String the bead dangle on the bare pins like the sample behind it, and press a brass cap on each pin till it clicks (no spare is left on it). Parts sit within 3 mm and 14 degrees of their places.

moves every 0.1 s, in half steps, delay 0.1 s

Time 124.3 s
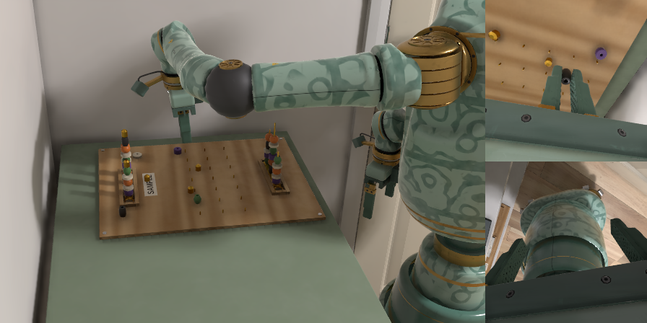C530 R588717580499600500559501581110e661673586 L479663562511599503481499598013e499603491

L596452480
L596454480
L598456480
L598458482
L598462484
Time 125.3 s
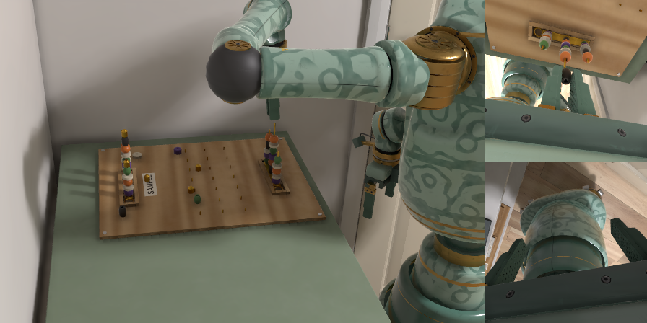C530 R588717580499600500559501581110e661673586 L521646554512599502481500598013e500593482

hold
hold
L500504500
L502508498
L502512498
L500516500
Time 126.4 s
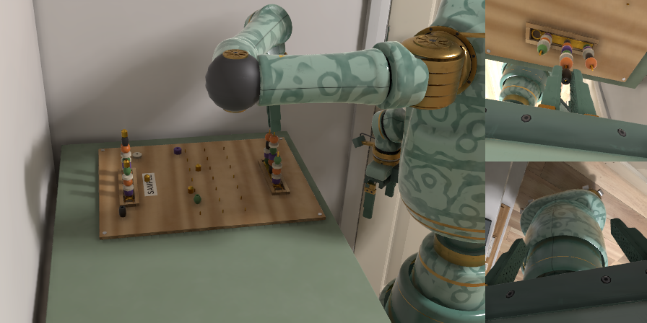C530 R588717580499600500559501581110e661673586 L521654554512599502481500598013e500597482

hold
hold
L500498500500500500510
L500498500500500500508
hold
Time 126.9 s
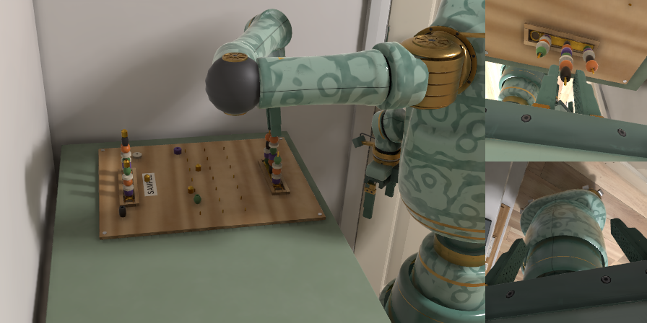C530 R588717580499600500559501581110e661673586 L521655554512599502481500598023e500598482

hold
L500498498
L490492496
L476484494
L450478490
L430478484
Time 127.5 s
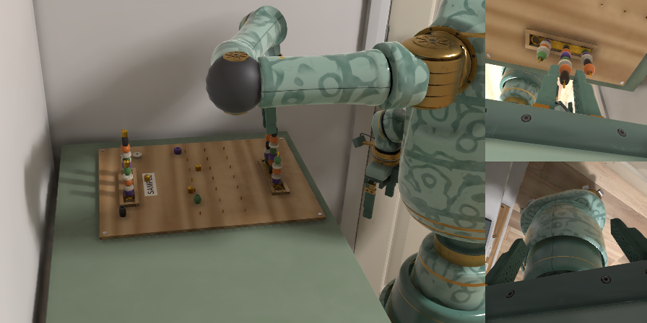C530 R588717580499600500559501581110e661673586 L516652553512599502481500598021e500596480

L418494472
L416514466500500500500
L424534460500500496500
L432546458502500490500
L438556458504500484500
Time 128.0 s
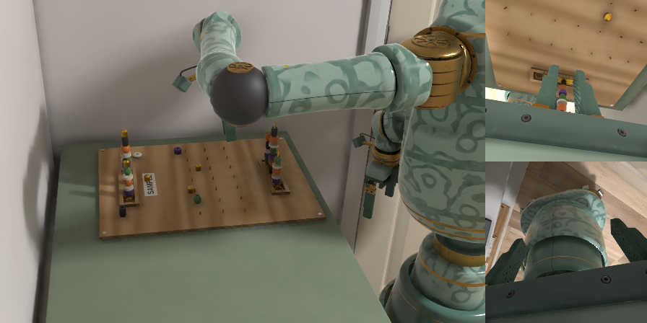C530 R588717580499600500559501581110e661673586 L495657544516599503481500598021e502600472

L442560458504500480500
L446560464504500480500
L450554468504500482500
L460540478502500488500
L472522488
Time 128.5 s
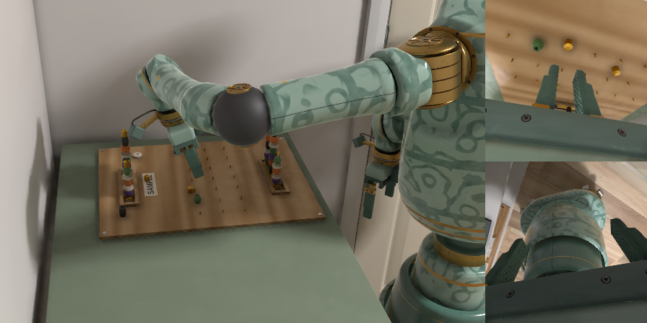C530 R588717580499600500559501581110e661673586 L480672535533594507481500598021e503607473

L486510496500500500500
L496502500500500500500
hold
hold
L502514500
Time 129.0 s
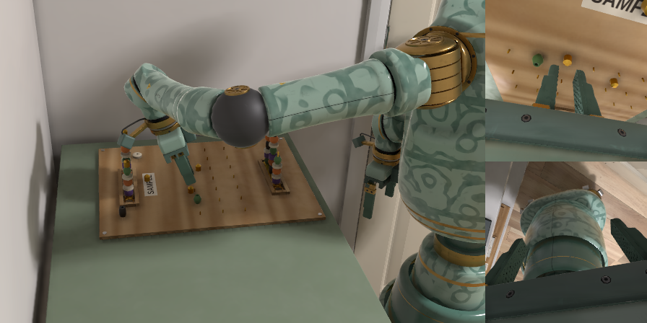C530 R588717580499600500559501581110e661673586 L478673535534594507481500598021e503608474

L500530500
L500534500
L500526500
L502512500
hold
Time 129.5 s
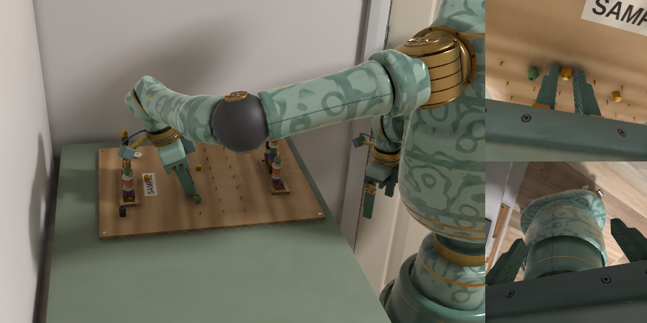C530 R588717580499600500559501581110e661673586 L478680535534594507481500598021e503611475

hold
L500500500500500500479
hold
hold
hold
L500490500
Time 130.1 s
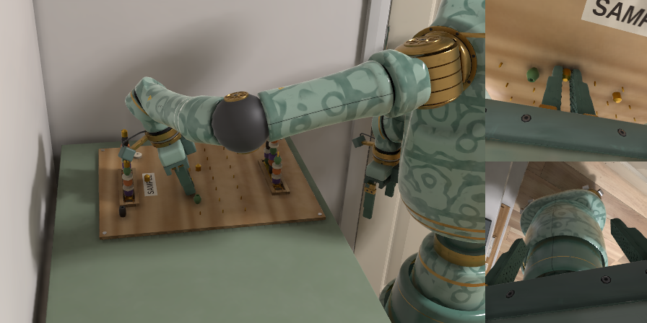C530 R588717580499600500559501581110e661673586 L478680535534594507481500598011e503611475

L496474500
L510454502
L540440510
L570436516
L592446520
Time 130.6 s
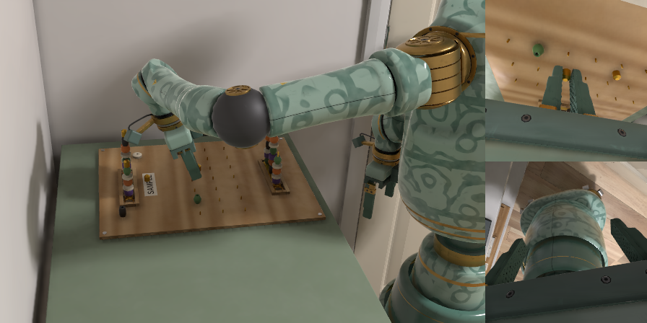C530 R588717580499600500559501581110e661673586 L486668536533594507481500598011e503605471

L602458522
L606464524
L608468524
L608474522
L594484520
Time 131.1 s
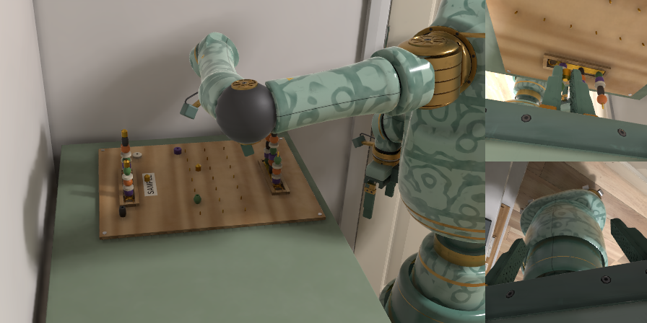C530 R588717580499600500559501581110e661673586 L513659542533594506481500598011e504602467

L570494516
L540500508
L516500502
hold
hold
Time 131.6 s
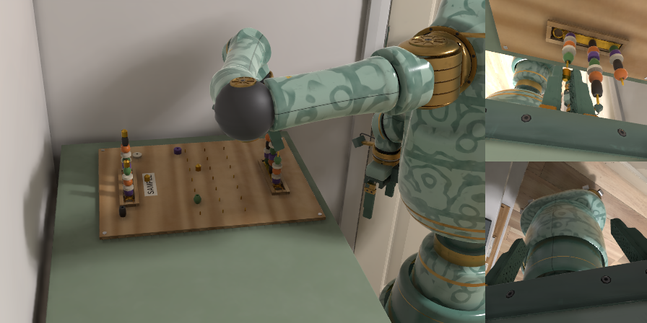C530 R588717580499600500559501581110e661673586 L523658544534594506481500598011e504602468

hold
L500506500
L500512500
L500516500
L500516500
L500510500
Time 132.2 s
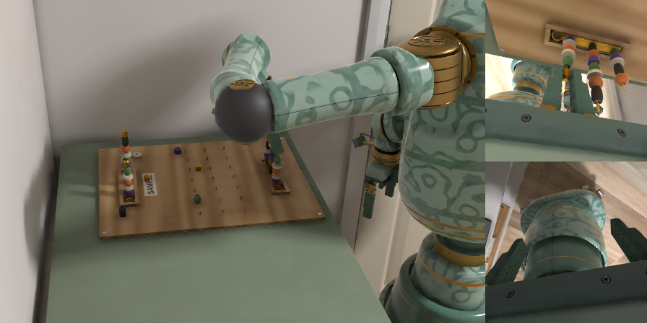C530 R588717580499600500559501581110e661673586 L523662544534594506481500598011e504603469

hold
hold
L502500500502500500510
hold
hold
L500498500
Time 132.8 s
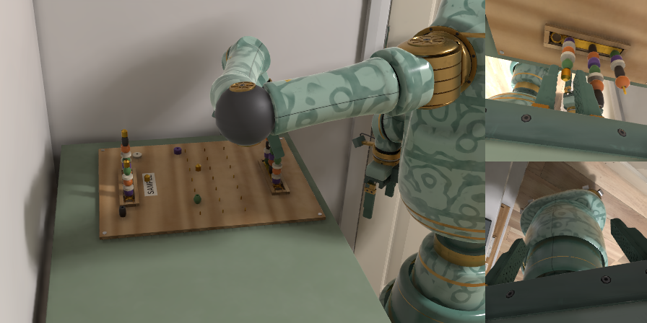C530 R588717580499600500559501581110e661673586 L523662544534594507481499598021e504604468

L498498500
L488494498
L472492496
L448496504
L428506514
L416516524
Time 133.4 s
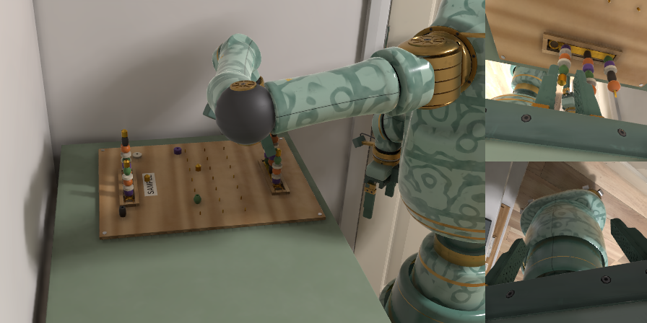C530 R588717580499600500559501581110e661673586 L515661545534594507481499598021e503603470

L412524528
L414528532
L416530532
L418532530
L426532528
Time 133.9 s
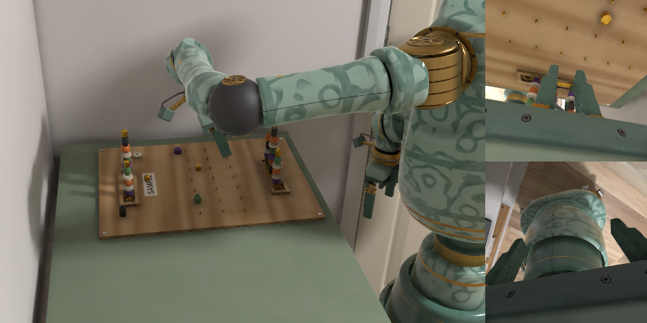C530 R588717580499600500559501581110e661673586 L492668553535594507481500598021e500607484

L446526522
L466518514
L484510506
hold
L500500500500500502500
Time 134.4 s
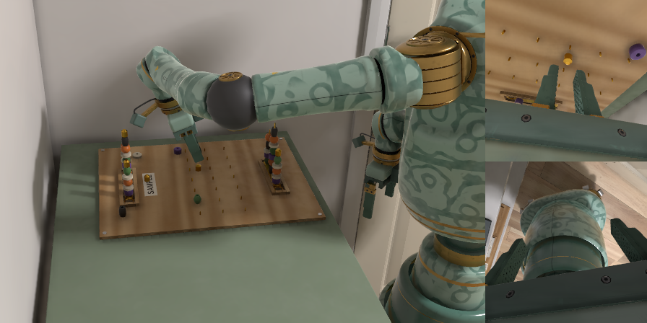C530 R588717580499600500559501581110e661673586 L481673557534594507481499598021e500610492

hold
L502502500
L502516500
L500530500
L500532500
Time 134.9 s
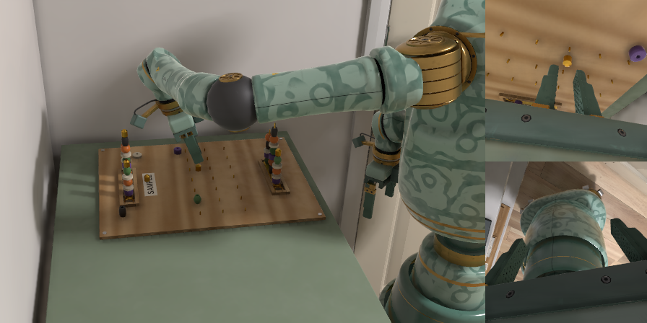C530 R588717580499600500559501581110e661673586 L481676557534594507481499598021e500612493

L502526500
hold
L500504500
hold
hold
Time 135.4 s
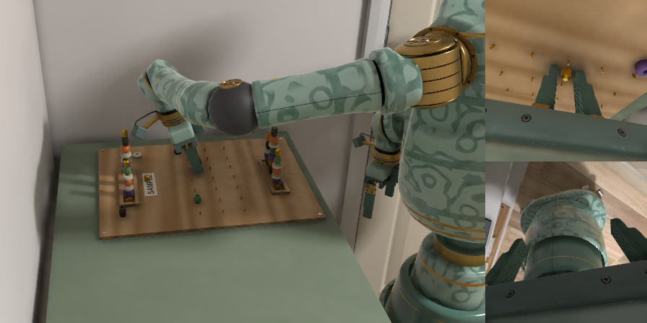C530 R588717580499600500559501581110e661673586 L481680557534594507481499598021e500613493

L502498500500500500479
hold
hold
hold
L500496500
L502484500
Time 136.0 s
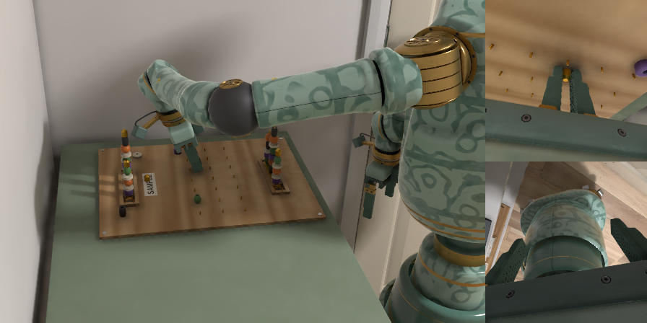C530 R588717580499600500559501581110e661673586 L481680557534594507481499598011e500613493

L510466500
L536448500
L564434498
L578428496
L582426494
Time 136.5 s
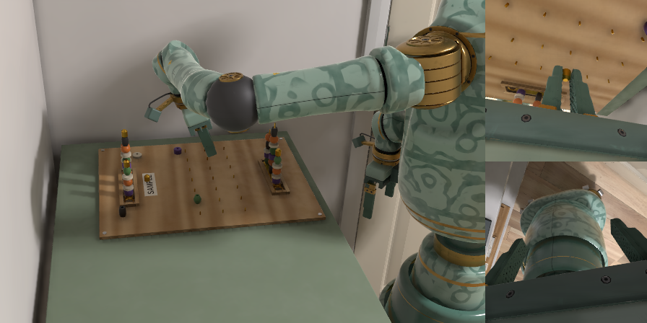C530 R588717580499600500559501581110e661673586 L493666557533594507481499598011e500606485

L584428490
L586430490
L586436490
L586444492
L570464496
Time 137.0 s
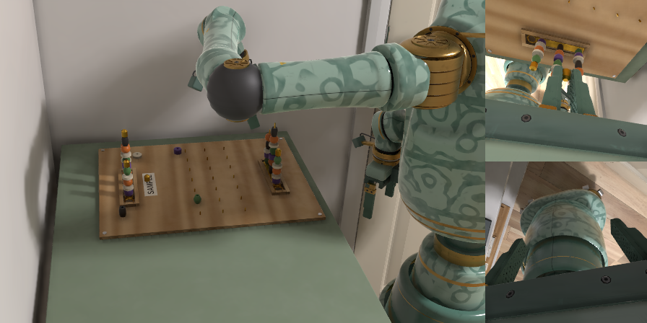C530 R588717580499600500559501581110e661673586 L515649554533594507481499598011e501597478

L548484500
L524496502
L508498500
hold
hold
L500504500
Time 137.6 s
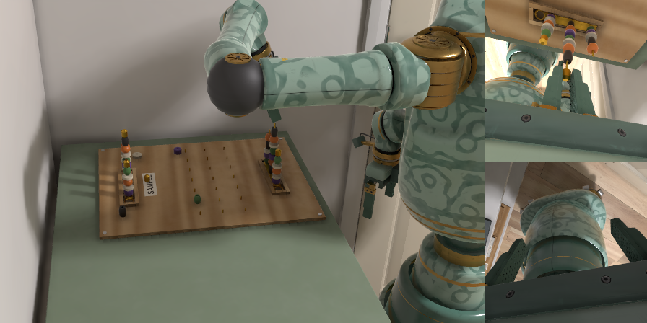C530 R588717580499600500559501581110e661673586 L521647554534594507481499598011e501596478

L500510500
L500516500
L500516500
L502510500
hold
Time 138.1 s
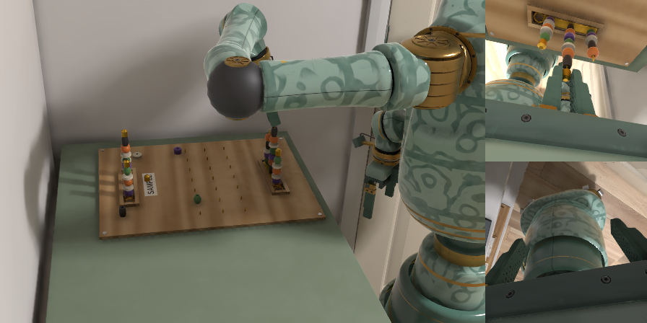C530 R588717580499600500559501581110e661673586 L521650554534594507481500598011e501598478

hold
hold
L500500500500500500510
hold
hold
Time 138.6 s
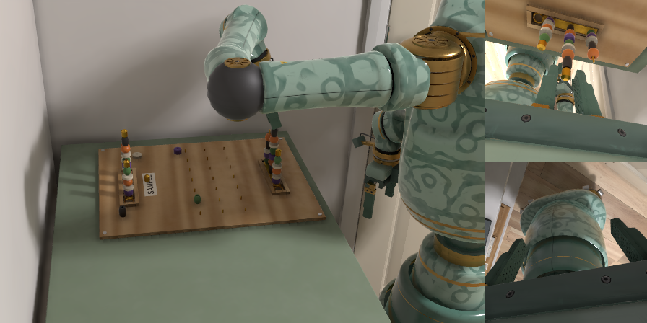C530 R588717580499600500559501581110e661673586 L521651554534594507481499598021e501598478

hold
L492496498
L478492496
L456496492500502502500
L428508488500506506500
L410522486500514512500
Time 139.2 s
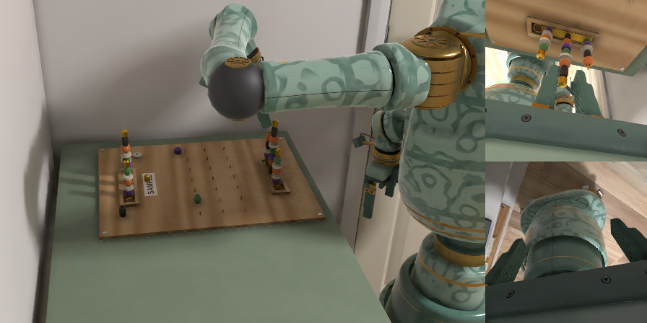C530 R588717580499600500559501581110e661673586 L512650553532594506483499599021e501598477

L404532486500520520500
L406536486502522524500
L408536488502524526500
L410536488502526526500
L412536488502528528500
